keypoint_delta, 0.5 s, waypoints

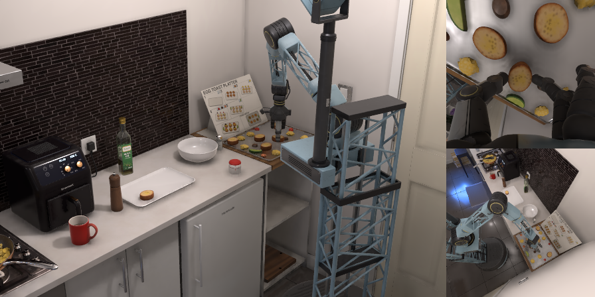R 300 1295 2980, 0 100 1, 8 -1 100, 46, tips 0 -37 175, 30 112 167, 0 32 178, -30 111 167. Camera 1354, 0 42 91, 100 0 0

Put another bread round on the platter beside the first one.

R426440435505499514495499484t500503499i500498501m500496499r500500501
